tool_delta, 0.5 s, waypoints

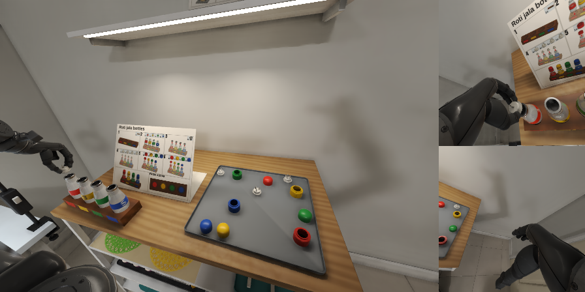R 375 101 112, 0 100 0, 64 0 77, 96, tips 15 -12 123, 21 106 124, 4 106 125, -13 107 122, -28 104 102. L -634 330 498, 0 100 -1, -1 -1 -100, 22, tips 15 -27 124, 24 -63 125, 6 -65 126, -10 -43 56, -22 -42 51. Base. Camera 510, -4 49 87, 100 7 0

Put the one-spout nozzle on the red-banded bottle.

R500501500500500500500 L501499526500500500486t500489497i500503499m500510495r500500500l500500500 B501500500
